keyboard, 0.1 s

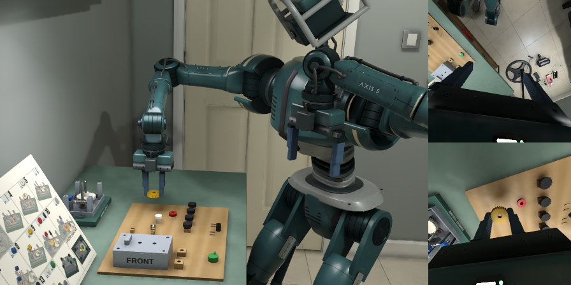R -160 595 1407, 0 100 0, 99 0 -12, 34. L 219 357 1026, 0 100 0, 60 0 -80, 110. Base. Camera 671, 1 30 95, 100 -3 0

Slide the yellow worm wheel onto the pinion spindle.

R> a9 r20 s1 x34
